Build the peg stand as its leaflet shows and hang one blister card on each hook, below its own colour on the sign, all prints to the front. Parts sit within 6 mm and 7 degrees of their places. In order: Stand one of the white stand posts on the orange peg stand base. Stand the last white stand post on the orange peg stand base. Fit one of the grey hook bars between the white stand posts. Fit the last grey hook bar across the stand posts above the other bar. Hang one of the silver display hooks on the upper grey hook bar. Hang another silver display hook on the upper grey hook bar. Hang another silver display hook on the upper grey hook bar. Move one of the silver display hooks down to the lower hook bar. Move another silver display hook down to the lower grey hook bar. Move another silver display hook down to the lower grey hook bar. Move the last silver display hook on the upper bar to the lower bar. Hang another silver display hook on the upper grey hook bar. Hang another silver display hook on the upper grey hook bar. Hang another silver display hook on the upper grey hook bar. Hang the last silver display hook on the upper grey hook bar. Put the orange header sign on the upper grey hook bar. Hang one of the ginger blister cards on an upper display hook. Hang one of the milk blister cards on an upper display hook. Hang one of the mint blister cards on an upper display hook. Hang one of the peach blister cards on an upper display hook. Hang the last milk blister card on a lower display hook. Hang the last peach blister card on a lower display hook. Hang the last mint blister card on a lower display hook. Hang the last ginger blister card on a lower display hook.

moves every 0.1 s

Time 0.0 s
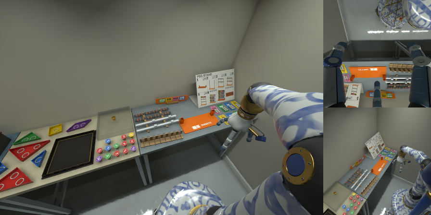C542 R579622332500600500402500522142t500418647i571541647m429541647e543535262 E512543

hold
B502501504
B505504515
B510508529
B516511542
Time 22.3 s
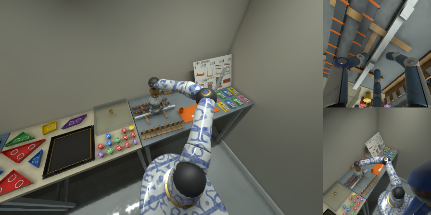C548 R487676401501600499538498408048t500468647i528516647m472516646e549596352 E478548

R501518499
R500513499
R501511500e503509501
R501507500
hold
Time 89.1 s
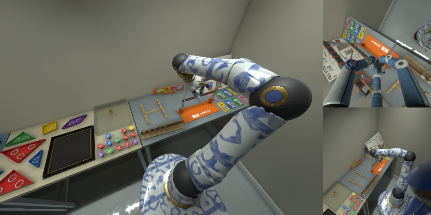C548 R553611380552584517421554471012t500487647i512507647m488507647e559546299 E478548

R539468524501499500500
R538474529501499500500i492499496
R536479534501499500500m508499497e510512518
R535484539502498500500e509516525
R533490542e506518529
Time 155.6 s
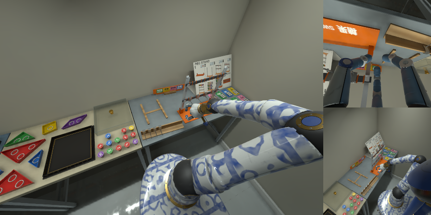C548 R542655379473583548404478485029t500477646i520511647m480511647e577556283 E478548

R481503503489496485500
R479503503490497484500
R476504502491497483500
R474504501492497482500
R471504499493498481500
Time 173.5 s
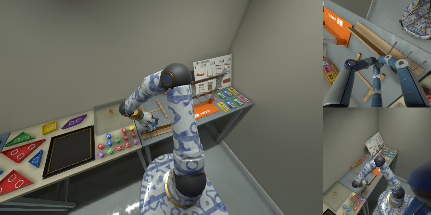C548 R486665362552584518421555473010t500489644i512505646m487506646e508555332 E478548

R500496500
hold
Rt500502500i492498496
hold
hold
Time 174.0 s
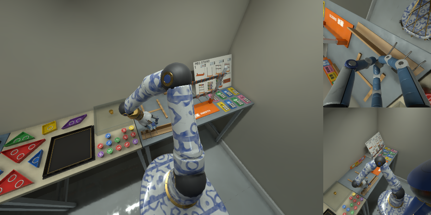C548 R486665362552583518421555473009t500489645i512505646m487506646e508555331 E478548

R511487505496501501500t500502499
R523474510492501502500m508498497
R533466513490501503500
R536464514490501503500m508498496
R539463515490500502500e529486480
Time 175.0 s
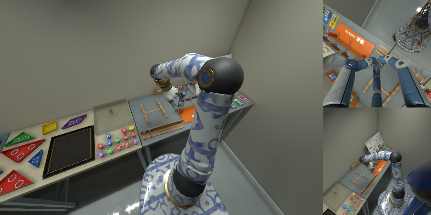C548 R521633374544590496418539459009t500489645i512505646m487506645e531542312 E478548

R547471512497496501500e511494485
R546472513498496500500e510496488
R546473515500496500500
R547474516501497500500
R547475518502497500500
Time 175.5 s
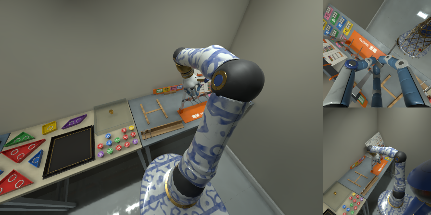C548 R549617382542591497420536452009t500489645i512505646m487506645e537540306 E478548

R547477521504497499500m508499497
R545478524506497499500
R543479527507498498500
R539480533509500498500i491498496
R535482538511501498500e516512515
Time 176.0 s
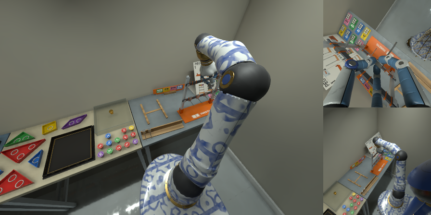C548 R572605397544590509422543455009t500489645i512506646m487507646e543543309 E478548

R528484540512502497500e514514519
R521486540512504497500
R512490534511504497500
R507494525508503498500
R502497514505502499500
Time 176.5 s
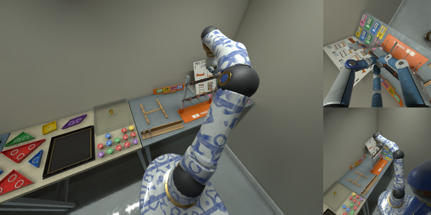C548 R582600414547586521421552467009t500489645i512506646m487507646e548550319 E478548

hold
R499500501
hold
hold
hold
hold
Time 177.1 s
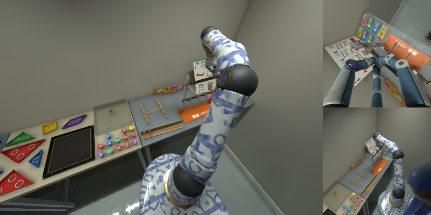C548 R581600415548585522421552468009t500489645i512506646m487507646e548551320 E478548

R497507506501499497500
R495514510502499495500
R496518508
R499518503501500498500
R501514499
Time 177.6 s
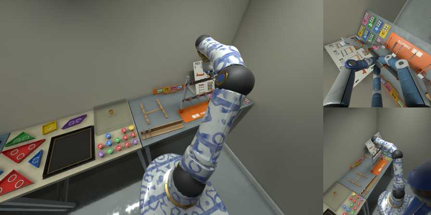C548 R580608418552582524424557469009t500489645i512506646m487507646e547552321 E478548

R500509498
R500505499
hold
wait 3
Rt500501500i496499498m504499498
Rt500501500i499500500m501500500
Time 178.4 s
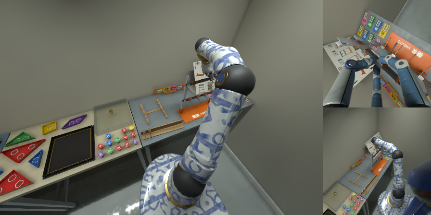C548 R580609418552582524424557469010t500489645i512506646m487506646e547551321 E478548

Rt500499500i501501500m499501500
Rt500498500i501501500m499501500
Rt500497500i502501500m498501500
Rt500496500i502501500m498502500
Rt500490501i506504500m494504500
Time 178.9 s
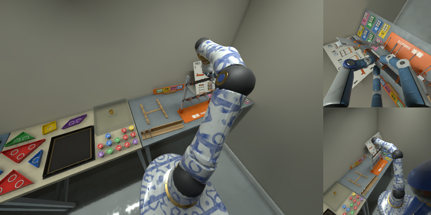C548 R580609418552582524424557469015t500486645i514507646m484508646e547551321 E478548

Rm495504500
Rt500494501m497502500
hold
Rt500499501
hold
Ri501501500m500501500
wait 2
R498485498499501501500
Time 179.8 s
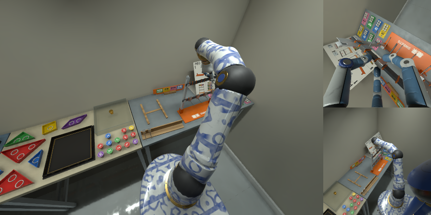C548 R580609417552582523424557469030t500477647i520511646m480512646e547551321 E478548

R495471494498501502500
R485469482496503503500
R475475469493505505500
R466481463491506507500e491489488
R462487461490507507500
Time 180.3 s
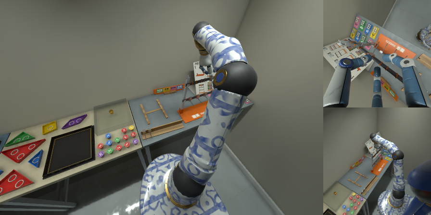C548 R568596404546588511417547469030t500477647i520512646m480512646e543547316 E478548

R460493463490507507500
R456498466490505506500
R453508471492504504500
R453517476494503502500
R453526482
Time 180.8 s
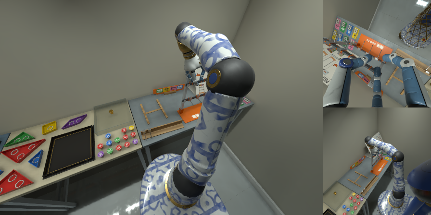C548 R544599388541591497412538470030t500477647i520512646m480512646e535542310 E478548

R455532487499500499500
R458537491501499498500e492500503
R460540492502498497500e493502506
R462541492503498497500e492503507
R463542491504497497500e490503509
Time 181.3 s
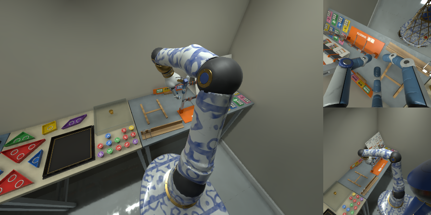C548 R522620383546589501416544469030t500477647i520512646m480512646e530542312 E478548

R463542490505497498500e490504511
R464541488505498498500
R464540485505498498500
R464540483504498498500
R464539482504498498500
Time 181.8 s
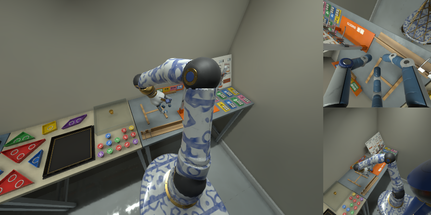C548 R502642376551586510420551470030t500477647i520512646m480512646e523545320 E478548

R463538480504498499500
R463537477504499499500
R464535475504499500500
R466532475503499500500e476516516
R470528476503500500500e477517515
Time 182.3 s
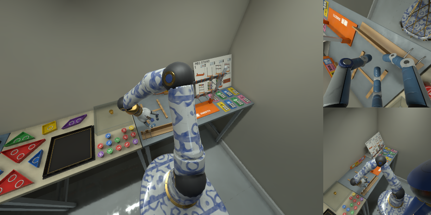C548 R483661363553583517422555472030t500477647i520512646m480512646e509553330 E478548

R476521482502500501500
R483514487501500501500
R492507493
R497502498
R500500500
hold
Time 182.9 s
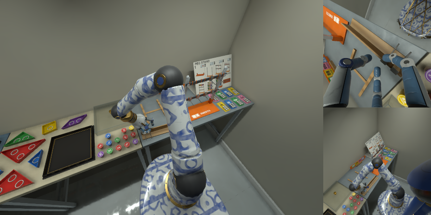C548 R477666358552583518421555473030t500477647i520512646m480512646e502558333 E478548

hold
hold
hold
R500508500
R499515501
R499517502
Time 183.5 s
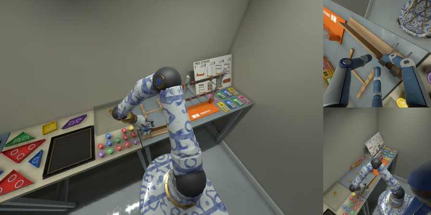C548 R477670359552583518421555473030t500477647i520512646m480512646e501560335 E478548

R500515501
R500509500
hold
hold
Rt500503500i498499501m501499501
R500500500t500505500i493496500m506496500
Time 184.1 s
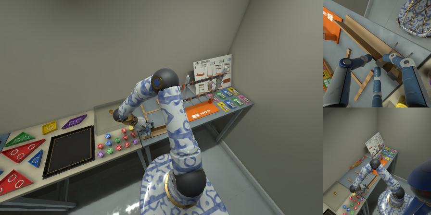C548 R477674359552583518421555473030t500478647i520512646m480512646e500562337 E478548

Rt500505500i492495500m508495500
Rt500505500i495497500m505497500
Ri498499500
Rt500504499i496498498m504498498
Rt500506497i492496496m508495496
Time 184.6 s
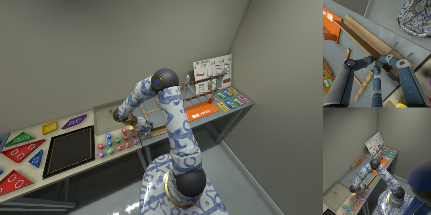C548 R477674359552583518421555473015t500485647i514508647m486508647e500562337 E478548

Ri492496496
Rt500505498i491496496m508496496
Rt500503499
hold
hold
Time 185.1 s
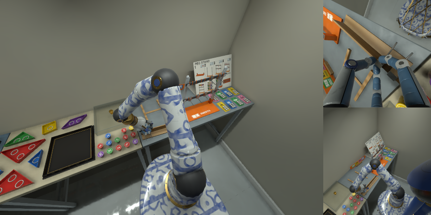C548 R477674359552583518421555473010t500488645i512506646m488506646e500562337 E478548

R500490500
R500481500
R501479500
R500481500
R500488500
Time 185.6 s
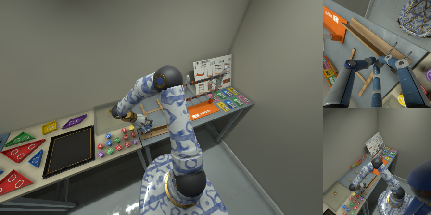C548 R477666359552584518421555473010t500488645i512506646m488506646e502557333 E478548

hold
hold
hold
R510488507496499501500
R520476515493498501500m508498496e527488494
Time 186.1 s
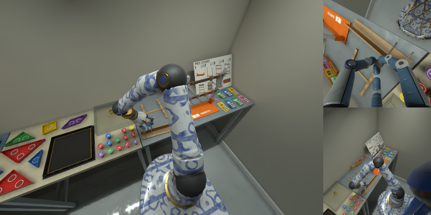C548 R480661361551584516421553470010t500488645i512506646m487506646e505556331 E478548

R528467519491497501500e533485490
R532463520491497501500e532483485
R534460519492499501500e529483481
R534460517493500501500
R534460516494501501500m508498497
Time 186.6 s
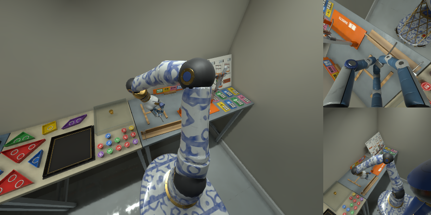C548 R496641371548588505420546460010t500488645i512506646m488506646e520547323 E478548

R535460515495502500500
R536460514497502500500
R536461514498503500500i492498496
R536461514499504500500
R537462514500504499500
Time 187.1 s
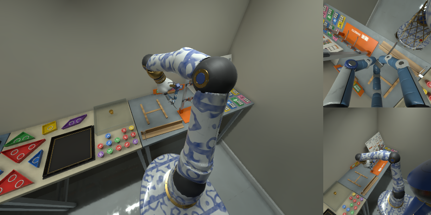C548 R516620378546589499417543463010t500489645i512506646m488506646e527542313 E478548

R538464514500503499500e510497492
R539464514501503499500e510499494
R541467516503503499500e509499495
R541469517504503498500
R543472519505502498500
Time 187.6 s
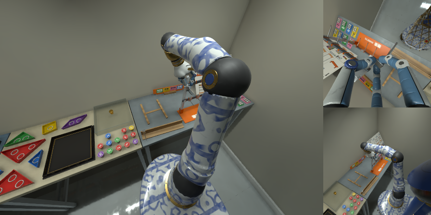C548 R538602387547588500416545469010t500489645i512506646m488506646e532541309 E478548

R544477523506500498500
R544484527507498498500
R543491530508496498500
R538501531508493498500
R532508530508491498500
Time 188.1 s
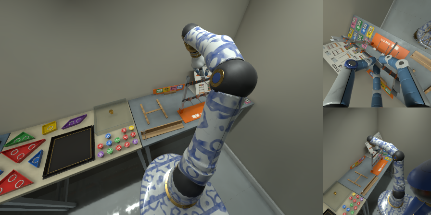C548 R560597402549586514419550470010t500489645i512506646m488506646e538543312 E478548

R523510526507491498500e513505503
R515510519505493498500e511504502
R507506510503496499500m509498496
hold
hold
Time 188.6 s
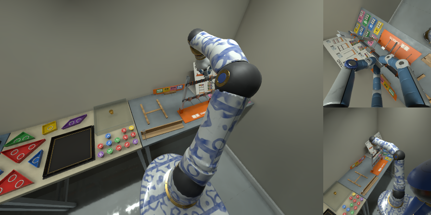C548 R566600409548584523423554466010t500489645i512506646m488506646e543545313 E478548

Ri491498496
hold
hold
R500500500
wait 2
R497506505500500499500
R495513509501500498500
